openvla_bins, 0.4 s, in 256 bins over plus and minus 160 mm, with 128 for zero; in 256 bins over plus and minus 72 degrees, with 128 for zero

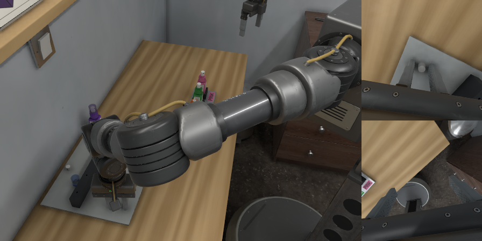R 292 -387 1322, -3 73 68, 68 -49 55, 110. L -178 242 897, -3 73 68, -100 -2 -2, 29. Base. Camera 815, 3 -73 -68

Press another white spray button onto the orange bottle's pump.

128 128 128 128 128 128 255 128 128 128 128 128 128 14 128 128 128
